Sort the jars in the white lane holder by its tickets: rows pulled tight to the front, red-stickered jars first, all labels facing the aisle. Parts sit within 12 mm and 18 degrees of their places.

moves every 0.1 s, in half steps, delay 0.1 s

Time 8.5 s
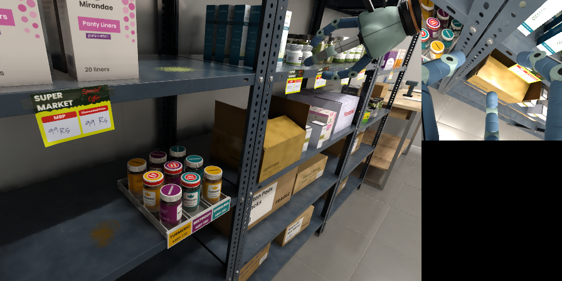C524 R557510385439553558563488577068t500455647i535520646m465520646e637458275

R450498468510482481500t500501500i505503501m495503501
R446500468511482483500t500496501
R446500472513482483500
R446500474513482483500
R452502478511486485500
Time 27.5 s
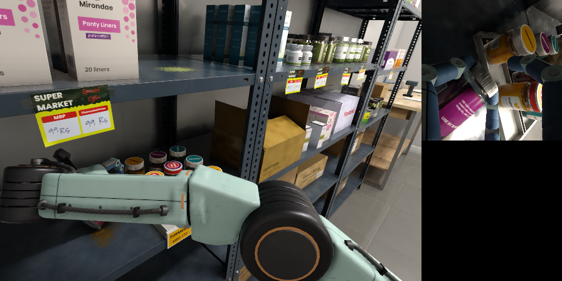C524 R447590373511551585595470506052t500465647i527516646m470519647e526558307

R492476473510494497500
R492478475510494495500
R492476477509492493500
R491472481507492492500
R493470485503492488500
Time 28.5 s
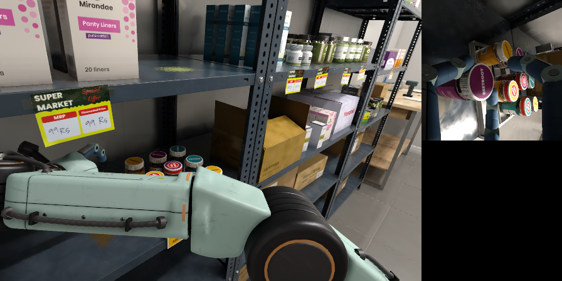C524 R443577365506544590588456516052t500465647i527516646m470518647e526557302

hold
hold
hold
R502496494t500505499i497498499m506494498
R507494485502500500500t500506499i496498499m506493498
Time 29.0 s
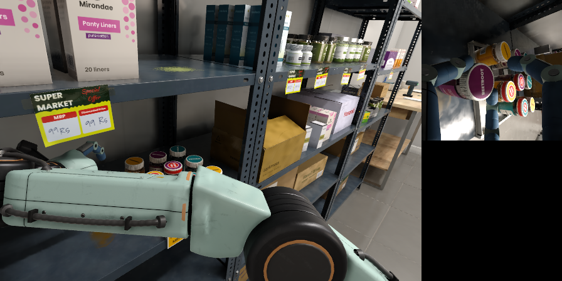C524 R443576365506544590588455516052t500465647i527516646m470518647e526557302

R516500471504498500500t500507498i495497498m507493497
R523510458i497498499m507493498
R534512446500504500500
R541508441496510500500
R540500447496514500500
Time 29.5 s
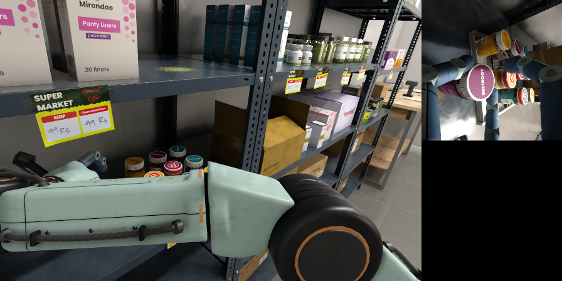C524 R449578356506542591588455515047t500466647i522513645m470518647e531549300

R536494455496516500500
R527492468498514500500
R518494479500510500500
R509496491
hold
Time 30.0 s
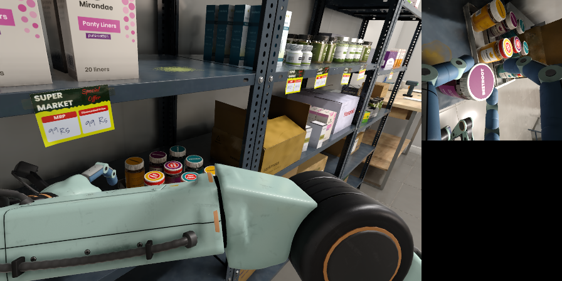C524 R457576344516544589589455505047t500466646i522513645m470518647e533547296

R500500500
hold
R500500500498500500500
R500498502492500499500
R500500502486500501500
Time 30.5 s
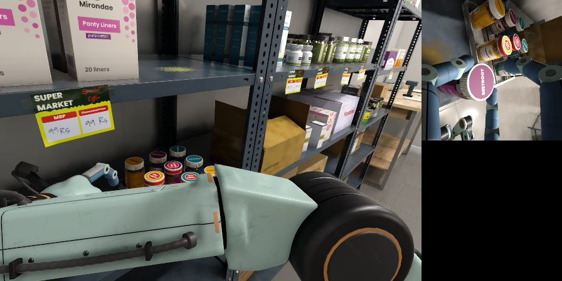C524 R458576344517545588589455506047t500466646i522513645m470518647e533547296

R502508502486500501500
R502516500
R500520500496500500500
R500518500
R500516500
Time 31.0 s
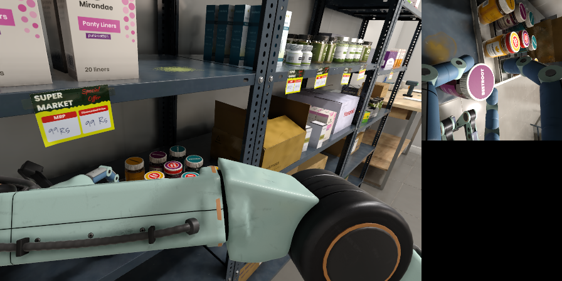C524 R458580344517552584589456510047t500466646i522513645m470518647e534546297

R500514500
R500512500
R500508500
R500504500
hold
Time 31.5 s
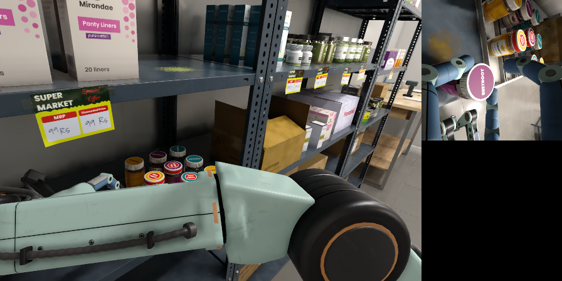C524 R458583344517552584589456510047t500466646i522513645m470518647e534547298

hold
hold
Rt500503499m503496499
R500496500t500499500m501500500
Rt500498500i502501500m498501500
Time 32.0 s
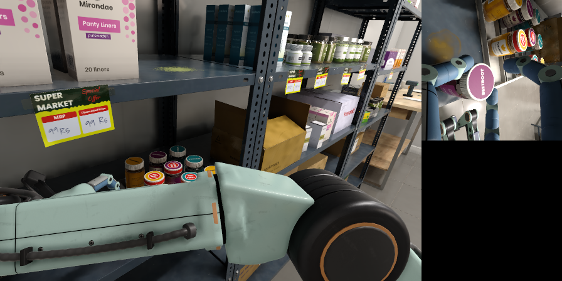C524 R458583344517552584589456510048t500465647i522513645m470518647e534547298

R500496500t500496500i504502500m496502500
R500490504502498500500t500492500i512507501m492504500
R501482514502494500500i512507502
R502476532504484500500t500496500m496502500
R502474550506476500500i505503501m499500500
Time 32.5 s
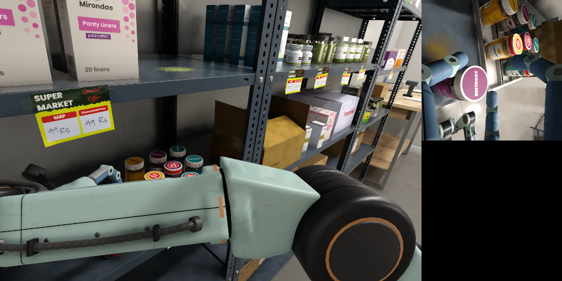C524 R458579348512550586589456514068t500457647i534519646m463522647e537544299

R505478561508470501500i503502500
R507484565510466501500
R509488563508464501500
R511492561506464500500
R511496567506464502500
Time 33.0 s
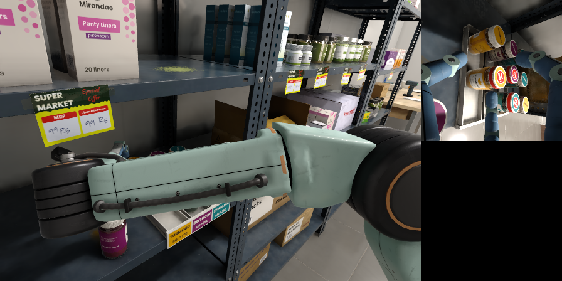C524 R459575365484544589581454537070t500457647i537521646m463522647e554532306

R507498571504464502500
R498500580498464500500
R489502585494468500500
R480504581492476499500
R475504570490484497500
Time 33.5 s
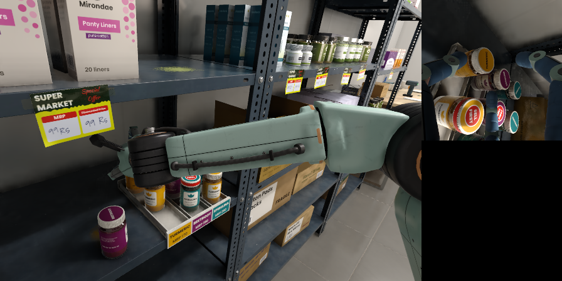C524 R457575386459545579566455560070t500457647i537521646m463522647e564529313

R478502550492490495500
R485500533494494498500
R493500515
hold
R500500500500500500500
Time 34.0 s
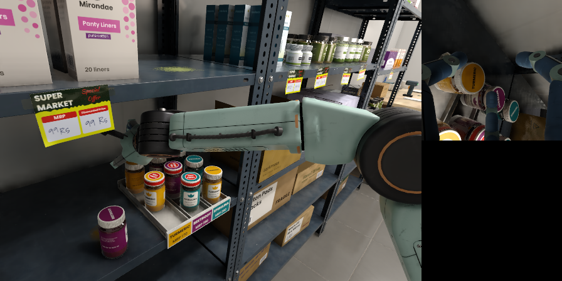C524 R453576394456550575562457565070t500457647i537521646m463522647e561531316

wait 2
R498506504
R497512510
R497520510
R500524506
R500522504
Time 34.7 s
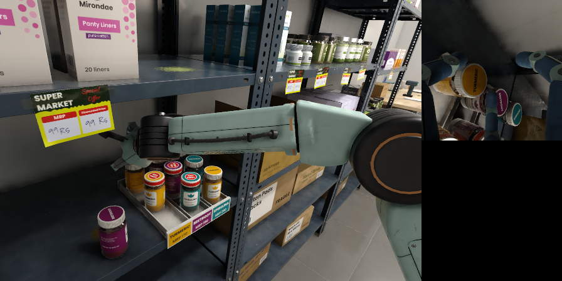C524 R453579396456550575562457565070t500457647i537521646m463522647e560532317

R500516502
R500508500
hold
hold
R500500500t500506500i495497500m505497500
R500502500t500512500i490494500m511494500
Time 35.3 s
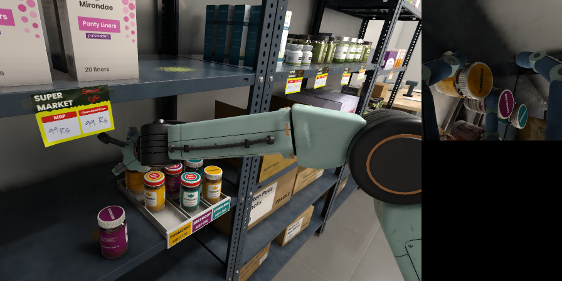C524 R453582396456550575562457565068t500458647i536521646m464521647e559533317

Rt500512500i490494500m511494500
R500500500t500512500i490494500m511493500
R504488496t500502499i499500500m503497499
R509476493500498500500t500504498i498499499m507494497
R515472483502496500500t500504497i498499498m508492495
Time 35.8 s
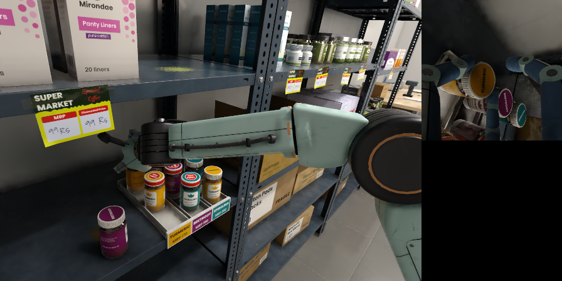C524 R454580396456550575562457566051t500466647i526515646m471519648e560532316

R516476473504494502500t500509498i495497498m509492497
R509482457m507492497
R500492444m506492498
R493500439502502500500
R491502439502506500500
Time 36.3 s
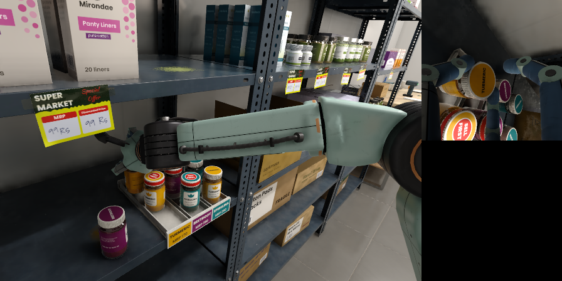C524 R455576383453547575561456566046t500467647i522513644m472519647e566528312

R487504433500512500500m507490497
R484504427498516500500
R481502430498520498500
R481502440496520498500
R485502457496516498500
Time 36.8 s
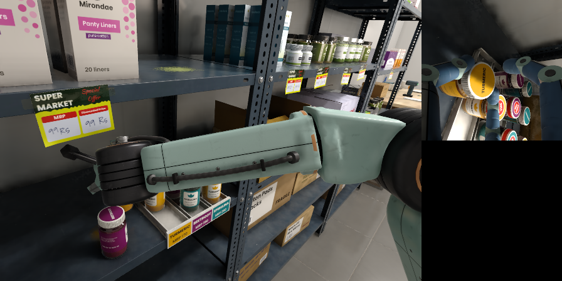C524 R452577367464548580569456557046t500467647i521512644m472519647e560530309

R490500473498512500500
R495500488498506500500
R498500496
Rm506490498
hold
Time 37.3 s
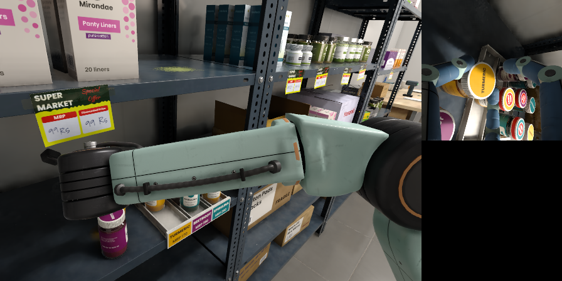C524 R450577362470550581573457553046t500467647i521512644m471519647e554532307

R500500500
R502508502496500502500
R502514504492500501500
R502518504494500502500
R500518502
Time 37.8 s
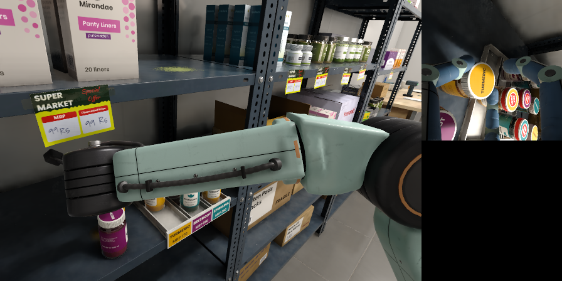C524 R450580362470553579573459555046t500467647i521512644m470518647e554532307

R500516500
R500514500
R500510500
R500508500
hold
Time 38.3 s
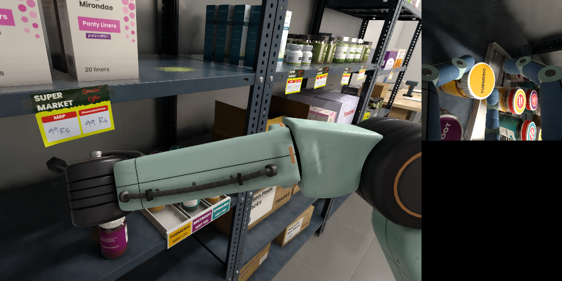C524 R450583362470553579573460555046t500467647i521512644m470518647e554533307

hold
Rt500506498m506493498
Rt500502499m502497499
R500498500t500499500i501501500m499501500
R502496500t500497500i503502500m497501500
R502488498t500495500i505503500m495502500
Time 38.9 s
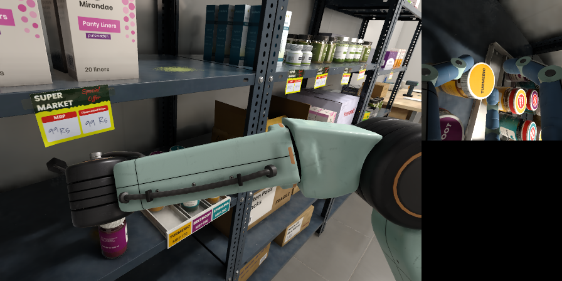C524 R450583362470553579573460555049t500465647i522513644m469519647e554533307

R504478498502496500500t500490499i512507501m491504499
R510470499506492500500t500493500i512507502m495502500
R520470504506488502500t500497500
R531476516502486500500i505503501m500499500
R544486529498484498500
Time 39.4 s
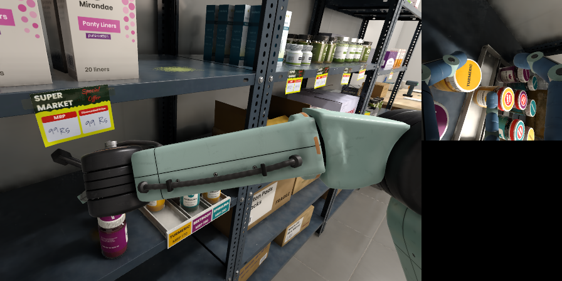C524 R453576363464550579570458559069t500457647i535520646m462522647e559530307

R553494544490484493500i502501500m501499499
R556500554483486489500
R550504554481488486500
R540504547483490489500
R529504534487494491500
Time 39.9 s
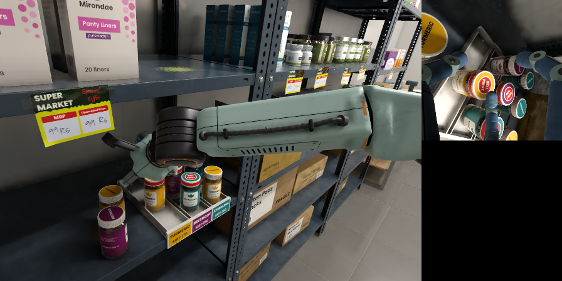C524 R467576375459562567557461572069t500457647i537521646m464521646e574524309

R518504523492498493500
R509502511
R504500504498500500500
R500500500
hold
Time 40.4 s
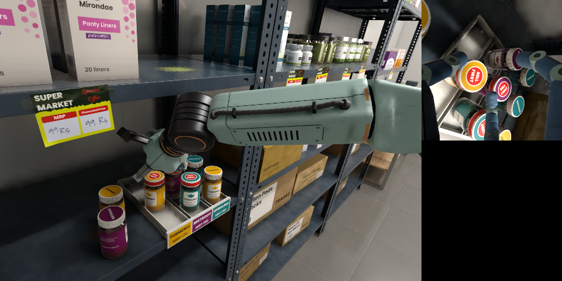C524 R470577379459567562554463575069t500457647i537521646m464521646e576524310

hold
hold
R498510504
R496522506
R496526504
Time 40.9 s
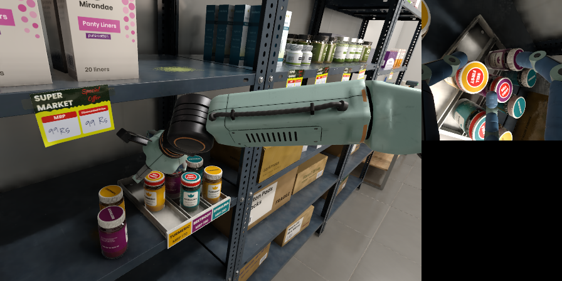C524 R470579380459567562555463575069t500457647i537521646m464521646e575524310

R500522502
R500514500
hold
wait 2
R500502500t500506499i495497500m505497500
Rt500512499i490494500m510494500
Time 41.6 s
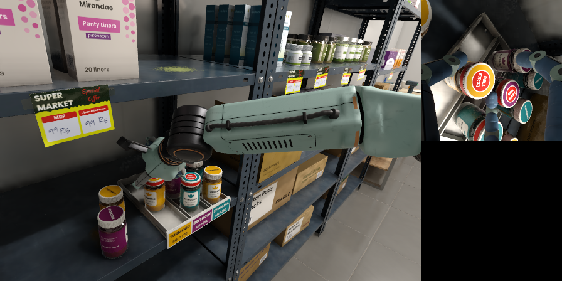C524 R470583380459567562555463575069t500457647i537521646m464521646e575524311

Rt500512500m510494500
Rt500511500i490494500m510494500
R502490498500496500500t500501500i500499500m502498499
R504482496500488500500t500503498i498498499m506494497
R509482493500476500500t500504498i497499499m507493497
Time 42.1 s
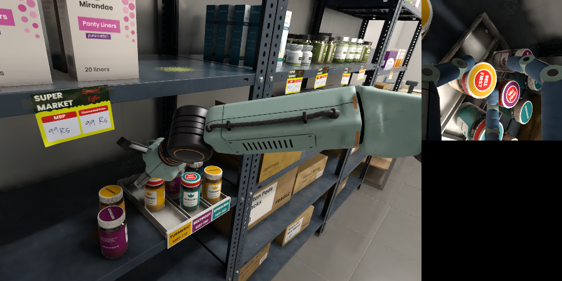C524 R470582380458567561553463577051t500466647i527515646m470519647e576524310

R513486489500468500500t500508498i494497498m509493497
R515490487500464500500
R513492487500462500500
R513494487500462500500
R513496487500464498500m507491498
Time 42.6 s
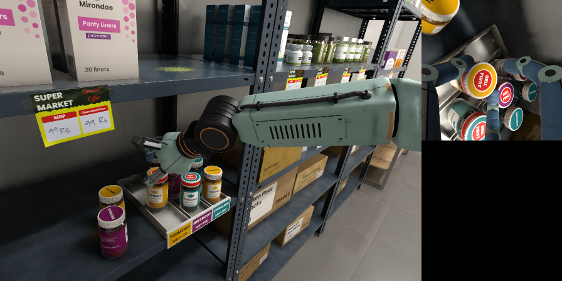C524 R472579376441567545526463589046t500467647i521512644m471519647e585521307

R513496489500464498500
R513496489500464500500
R511496487500462500500
R511496485500462500500
R509498487500462500500
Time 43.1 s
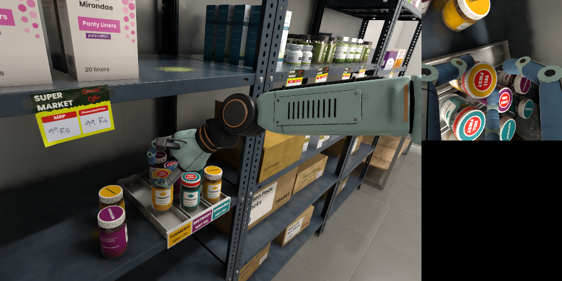C524 R476578372430567523494463593046t500466647i521512644m471519647e588520306

R511498487500462500500
R509500489500460500500m506490497
R509498489500462500500
R509500491500468500500
R506502494500476500500
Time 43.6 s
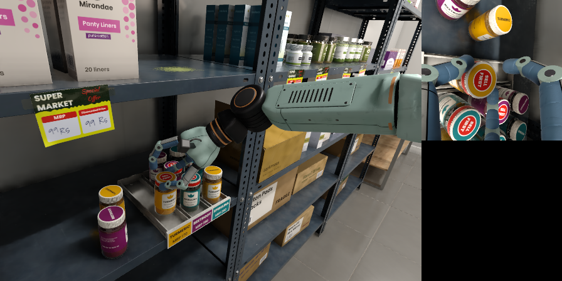C524 R478577367426567497463463585046t500466647i521512644m471518647e585521309

R504502496500484500500
R502500496500490500500
R500500498
hold
hold
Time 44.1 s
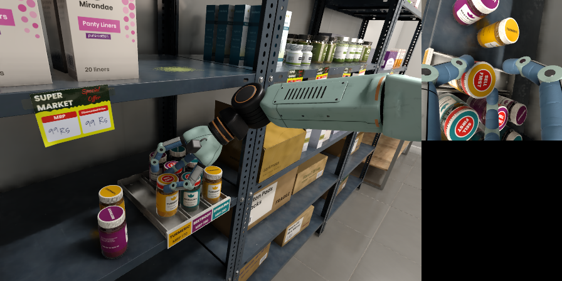C524 R479578366426567489454462580046t500466647i521512644m470518647e583522310

hold
R500502498500500498500
R500506498498500496500
R500508498498500496500
R500510498
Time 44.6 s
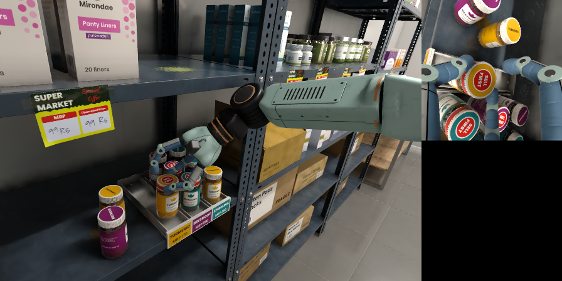C524 R479578366427568489453464581046t500466647i521512644m470518647e583522311

R500510498
R500512500
R500512500
R500510500
R500510500
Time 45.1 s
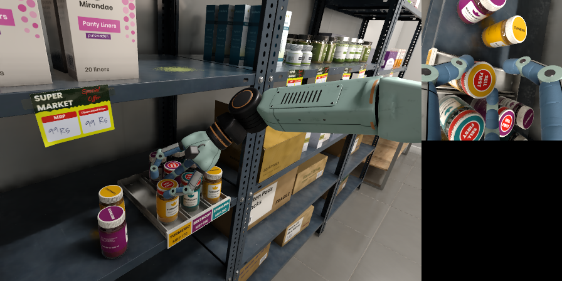C524 R479582366428569488453464581046t500466647i521512644m470518647e582522311

R500508500
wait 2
Rm506493498
Rt500503499m503496499
R500498500t500499500m499500500
Rt500497500i502501500m498501500
R502496500t500496500i504502500m496502500
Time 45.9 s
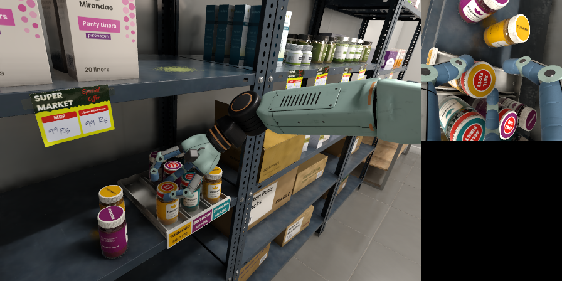C524 R479583366428569488453464581049t500465647i521512644m469519647e582523311

R504488502500502500500t500491500i512507502m492504500
R506478504500506502500t500494500i513507502m493503500
R515468511500516504500i511506502m497501500
R525460520500526504500i506504501
R530466522500532504500
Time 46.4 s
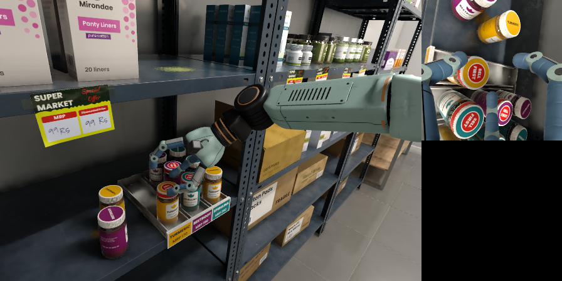C524 R482576369426567497463464586068t500458647i535520647m463522647e586521307

R530476522500536504500i502501500
R530486522502536502500
R532494525502534500500
R532500525500536500500
R532502525500536498500
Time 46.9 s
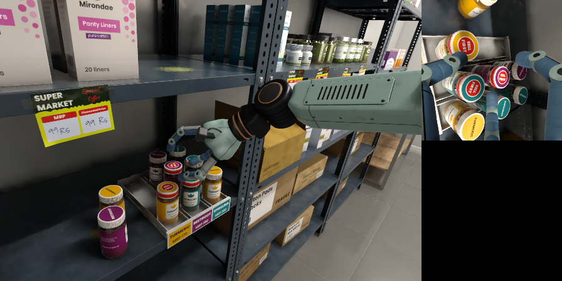C524 R491573376427565522494463593069t500458647i537521647m463522647e594519299

R532506525500536498500
R534508527500536498500
R536510529500534498500
R536512529500534498500
R536514531500534498500
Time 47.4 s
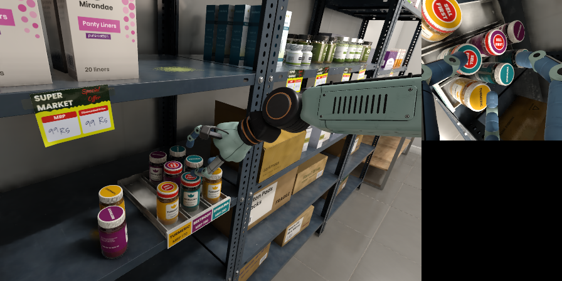C524 R501575384439567544524463590069t500458647i537521647m463522647e598518295

R536514531500532498500
R530512526500526500500
R519506517500518500500
R509502509500510500500
R504502502
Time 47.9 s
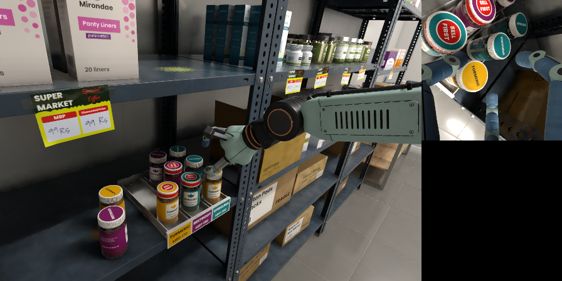C524 R507577390449567555541463583069t500457647i537521647m463522647e598518295

hold
hold
R496512504
R494522506
R496526504
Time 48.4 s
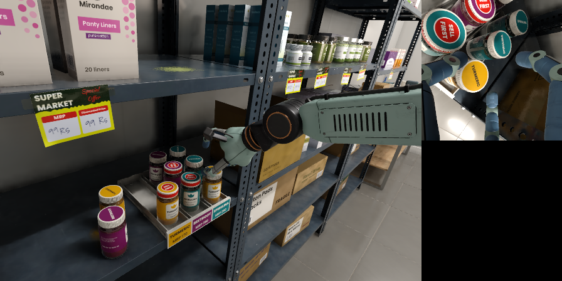C524 R507579390450567555542463583069t500457647i537521647m463522647e598518295

R498522502
R500512500
hold
R500500500
hold
Rt500507500i495497500m505496500
R500502500t500513500i489494500m511493500
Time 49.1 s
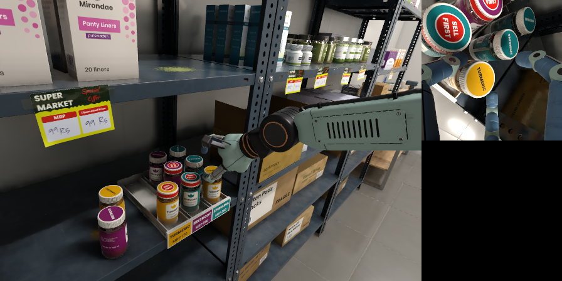C524 R507583391450567555542463583069t500458647i537521647m463522647e597518297

R500504500t500513500
Rt500512500i489494500m511493500
R500498500t500503498i499500499m503496498
R502488498500502498500t500505497i497498498m508492496
R507476492500504500500i498499498
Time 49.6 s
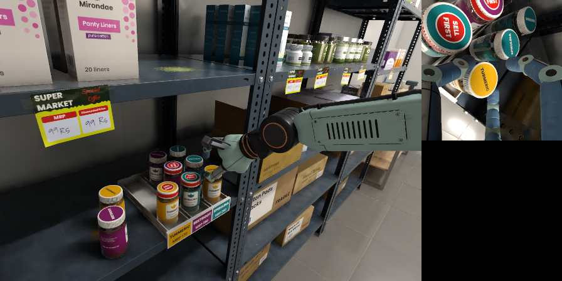C524 R507583391450567555542463583050t500467647i525515646m470520648e597518296

R512466481500508500500
R512462469500510500500m506493497
R506468454
R496478444500498500500
R487488439500494500500
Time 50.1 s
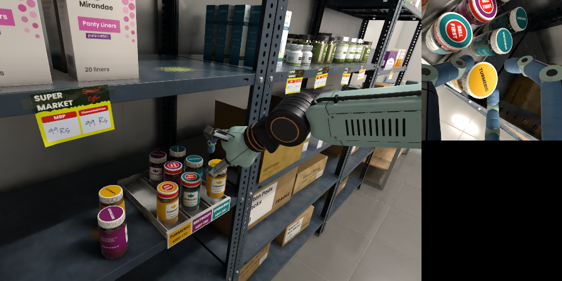C524 R509574383453567558547463580048t500466647i523513645m471519646e605518292

R479496438498490500500
R469500437498488498500m505492498
R459502437500486498500
R449502436500486500500
R442504439498486502500
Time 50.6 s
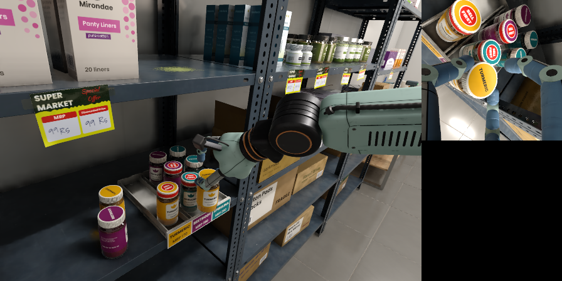C524 R500574365448567553538462584048t500466647i523513645m471519646e610518296

R440506447498486500500
R439506455500484500500
R440506467500484500500
R438506477500484502500
R436508491500484502500
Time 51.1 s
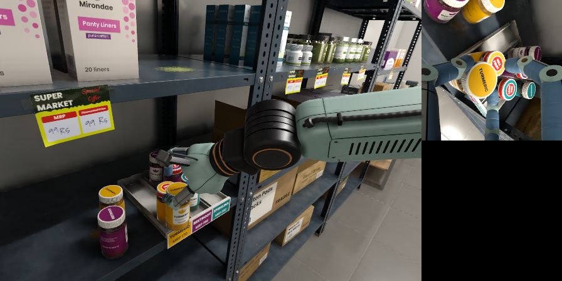C524 R484575353442567546526462589048t500466647i523513645m471519646e601519302

R435508505500482500500
R440506521500482500500t500507498m505491498
R447506534500484502500
R456506545500484502500
R468504554500486500500
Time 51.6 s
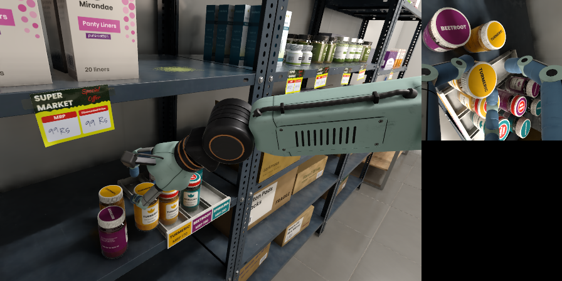C524 R467577358435567536512463592048t500466647i523513645m470518647e587521306

R481502559500488500500
R493502560502488502500
R510502555502490502500
R521500546500490500500
R524500532
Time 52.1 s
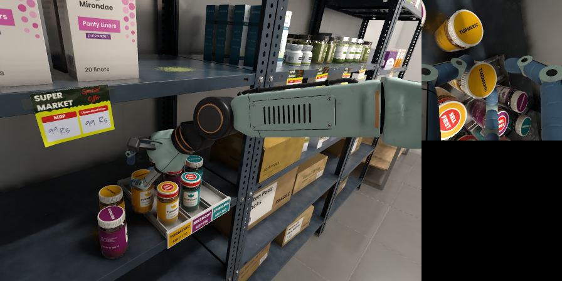C524 R465578373431567528502463593048t500466647i523513645m470518647e581523310

R520500522500496500500
R513500511502496500500
R510500507
hold
hold
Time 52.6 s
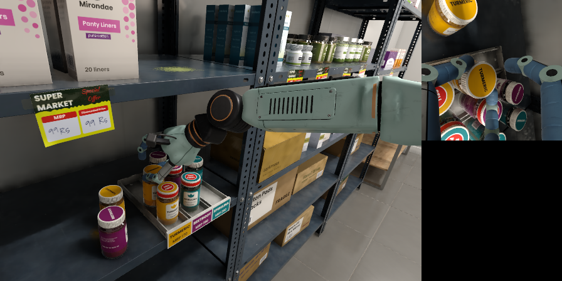C524 R469578377430567526498462593048t500466647i523513645m470518647e582522310

hold
R500504500498500498500
R502508500
R502512500
R502514496
